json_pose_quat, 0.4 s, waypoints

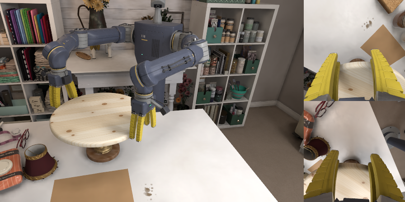R 776 -84 203, 0 0 -100, -100 -1 0, 83. L 775 356 203, 0 0 -100, 100 0 0, 86. Camera 1357 701 710, -77 -42 -48, -49 87 4
{"right": {"position": [0.776, -0.084, 0.203], "rotation": [0.000, -0.710, 0.704, 0.001], "gripper": 0.083}, "left": {"position": [0.775, 0.356, 0.203], "rotation": [0.001, -0.708, -0.706, 0.000], "gripper": 0.086}}

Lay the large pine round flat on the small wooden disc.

{"right": {"position": [0.776, -0.125, 0.232], "rotation": [0.000, -0.708, 0.707, -0.002], "gripper": 0.110}, "left": {"position": [0.776, 0.397, 0.232], "rotation": [0.001, -0.708, -0.707, 0.000], "gripper": 0.110}}
